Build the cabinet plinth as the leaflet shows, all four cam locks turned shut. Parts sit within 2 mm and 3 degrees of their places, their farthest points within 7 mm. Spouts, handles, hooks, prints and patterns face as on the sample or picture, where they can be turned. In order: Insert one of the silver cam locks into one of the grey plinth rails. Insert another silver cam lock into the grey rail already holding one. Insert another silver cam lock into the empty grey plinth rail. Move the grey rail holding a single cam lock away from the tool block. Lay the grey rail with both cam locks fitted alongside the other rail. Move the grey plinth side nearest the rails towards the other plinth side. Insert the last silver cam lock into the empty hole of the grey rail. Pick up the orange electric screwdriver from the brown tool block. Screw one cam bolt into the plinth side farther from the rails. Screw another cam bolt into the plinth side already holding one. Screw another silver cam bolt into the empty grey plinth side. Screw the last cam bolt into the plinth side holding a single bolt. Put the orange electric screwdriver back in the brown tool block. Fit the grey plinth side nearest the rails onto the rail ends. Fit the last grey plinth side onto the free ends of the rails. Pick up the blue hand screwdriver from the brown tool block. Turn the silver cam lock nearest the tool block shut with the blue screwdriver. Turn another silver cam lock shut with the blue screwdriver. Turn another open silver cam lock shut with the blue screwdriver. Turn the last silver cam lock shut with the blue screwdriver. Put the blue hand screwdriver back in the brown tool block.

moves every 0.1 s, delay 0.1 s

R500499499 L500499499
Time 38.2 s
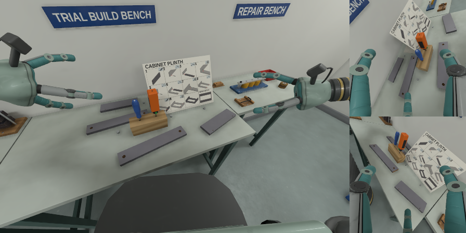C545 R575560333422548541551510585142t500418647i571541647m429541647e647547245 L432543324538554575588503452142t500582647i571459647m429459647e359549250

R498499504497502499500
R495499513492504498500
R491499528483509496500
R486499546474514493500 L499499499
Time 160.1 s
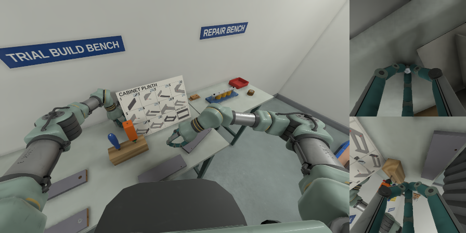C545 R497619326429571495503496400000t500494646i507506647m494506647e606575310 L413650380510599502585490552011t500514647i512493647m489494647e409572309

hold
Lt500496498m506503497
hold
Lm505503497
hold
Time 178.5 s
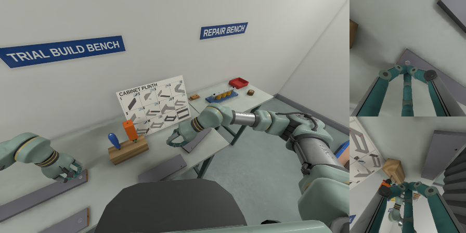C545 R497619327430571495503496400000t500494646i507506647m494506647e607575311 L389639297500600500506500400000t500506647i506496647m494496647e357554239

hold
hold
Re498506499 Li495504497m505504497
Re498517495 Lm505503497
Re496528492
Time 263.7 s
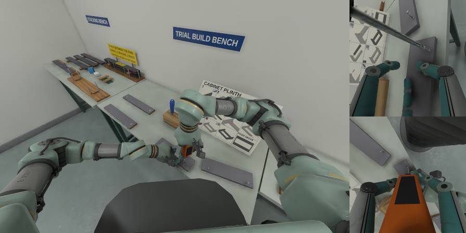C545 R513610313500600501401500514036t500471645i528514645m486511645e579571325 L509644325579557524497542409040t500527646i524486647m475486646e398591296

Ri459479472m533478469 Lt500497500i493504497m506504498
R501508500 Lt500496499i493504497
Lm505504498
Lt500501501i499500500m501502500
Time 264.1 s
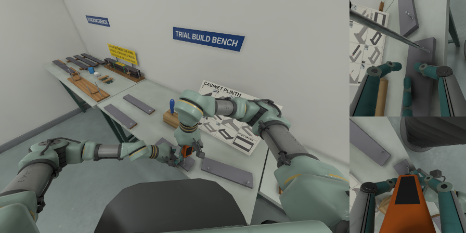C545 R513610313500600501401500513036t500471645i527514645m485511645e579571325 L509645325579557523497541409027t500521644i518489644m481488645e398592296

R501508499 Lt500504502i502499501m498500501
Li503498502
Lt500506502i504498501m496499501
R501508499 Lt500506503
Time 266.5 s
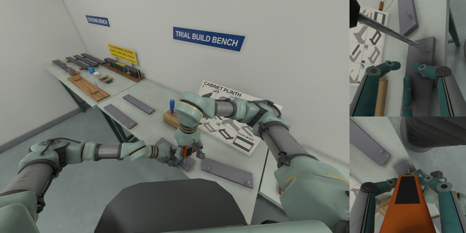C545 R514611312500600500401500513036t500471645i527515645m485511645e579572324 L509645325579557523497541409031t500521644i523487646m481487645e398592295

R531485500501501507500
R548491500501501510500
R566496501500501512500
R578497503500500511500i460477472m534479469
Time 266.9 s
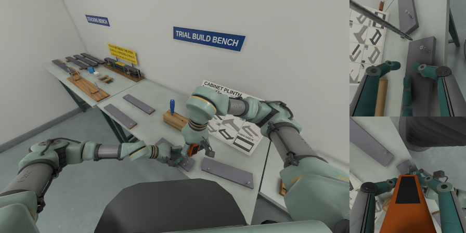C545 R521607312494600501401494514036t500471645i527515645m485511645e590572321 L510645324579557523497541409031t500521644i523487646m481487645e398592295

R584496505500500509500
R586494506500500507500
R586493507499500505500
R585492508
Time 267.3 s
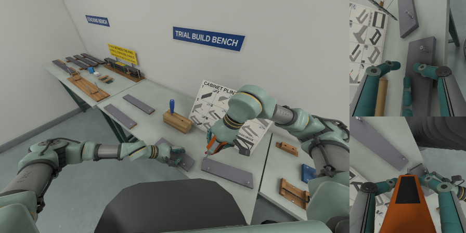C545 R549607314481598500403482514036t500471645i527515645m485511645e626572294 L509645325578558523497541409031t500521644i523487646m481487645e397591295

R585491509499500502500
R585490510
R585490512
R584491512500501498500i461476472m535480469
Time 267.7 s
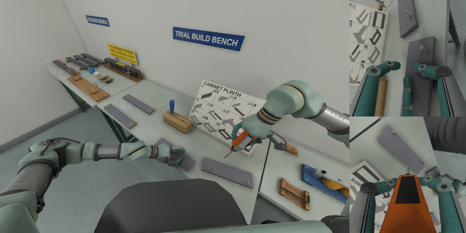C545 R576604318479598499403479514036t500471645i527515645m485511645e641562271 L509645325578558523497541409031t500521644i523487646m481487645e397591295

R583491514500501497500
R583492514500500496500
R583493516500500495500
R583495518500500494500
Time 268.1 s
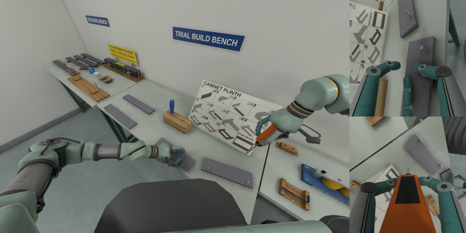C545 R603602323481598499403481515036t500471645i527514645m485511645e645555260 L509645325578558523497541409031t500521644i523487646m481487645e397591295

R581497521500500492500
R579500524501500490500
R572506529502500488500
R564510535503501486500
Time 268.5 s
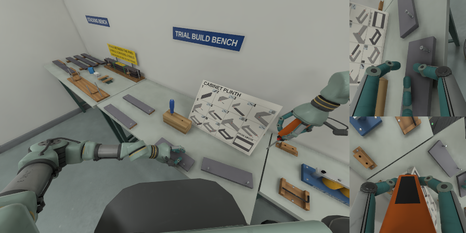C545 R626602329487599500402487515036t500471645i527514645m485511645e644555261 L509645325578558523497541409031t500521644i523487646m481487645e397591295

R549510542503501487500
R534507546502500490500
R518503549502500494500
R507500549
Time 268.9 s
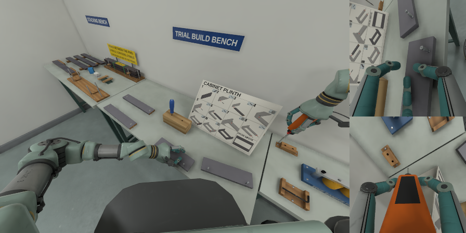C545 R646606343500600503401499515036t500471645i527514645m485511645e639559274 L509645325578558523497541409031t500521644i523487646m481487645e397591295

R498500547
R492500544e472497548
R485500539e473495544
R480500534e475494538
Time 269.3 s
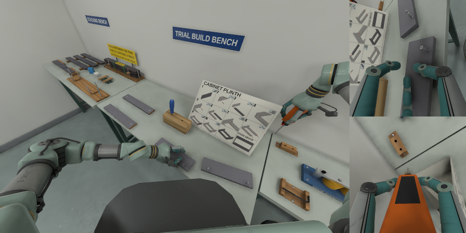C545 R647607358501600503401501516036t500471645i527514645m485511645e632559289 L509645325578558523497541409031t500521644i523487646m481487645e397591295

R477499529e478492532
R475500525
R475499522500500500500
R475498520
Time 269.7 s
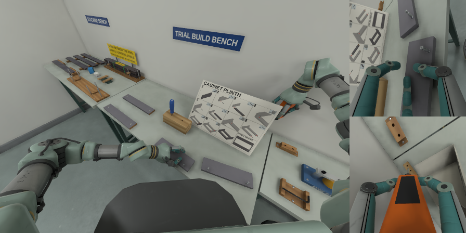C545 R641607366502600503401501515036t500471645i527514645m485511645e627557295 L509645324578558523497541409031t500521644i523487646m481487645e397591295

R475498519499500500500
R475498518
R474498518499500500500e477493523
R475499517
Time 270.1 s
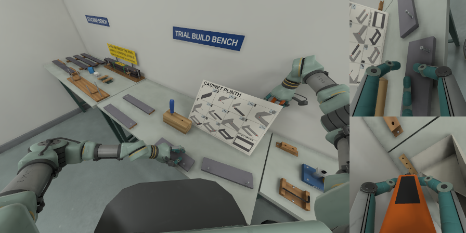C545 R634607373501600503401501515036t500471645i527514645m485511645e621556302 L509645324578558523497541409031t500521644i523487646m481487645e397591295

R476498517
R479498514500500501500
R485498510
Ri461475472m535481469
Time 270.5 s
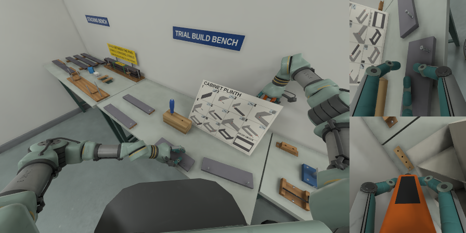C545 R626608379501600502401501515036t500471645i527514645m485511645e615555308 L509645324578558523497541409031t500521644i523487646m481487645e397591295

hold
hold
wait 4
R498497498
R497497498
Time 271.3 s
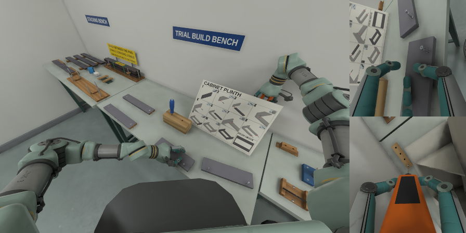C545 R625608380500600502401500515036t500471645i527514645m485511645e613554309 L509645324578558523497541409031t500521644i523487646m481487645e397591295

R497497497
hold
R498498498
hold
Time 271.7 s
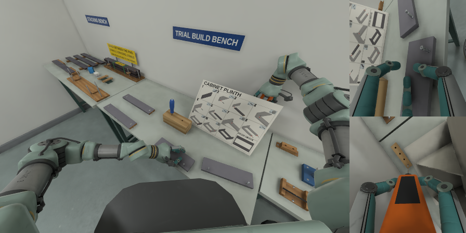C545 R624608380500600502401500515036t500471645i527514645m485511645e613554309 L509645324578558523497541409031t500521644i523487646m481487645e397591295

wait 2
R499499497499499499500
R499502496
R499504496
R499505497500499499500
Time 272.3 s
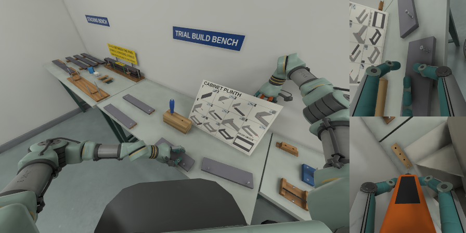C545 R624608380501600501401501515036t500471645i527514645m485511645e613555309 L509645324578558523497541409031t500521644i523487646m481487645e397591295

R499504498
R499504498
R499504498
R499504498
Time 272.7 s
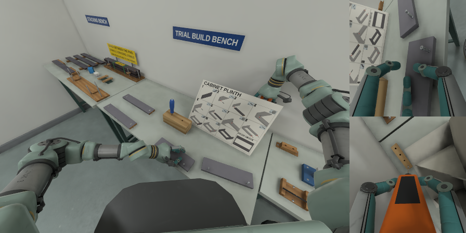C545 R624611379501600501401501514036t500471645i527514645m485511645e614556308 L509645324578558523497541409031t500521644i523487646m481487645e397591295

hold
hold
hold
hold
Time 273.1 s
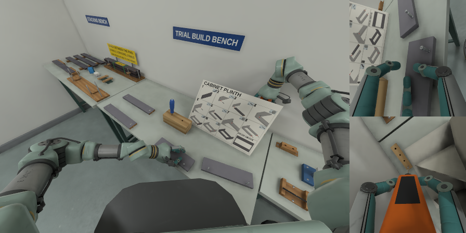C545 R624611380501600501401501514036t500471645i527514645m486511645e614557309 L509645325578558523497541409031t500521644i523487646m481487645e397591295

R499501499
hold
hold
hold
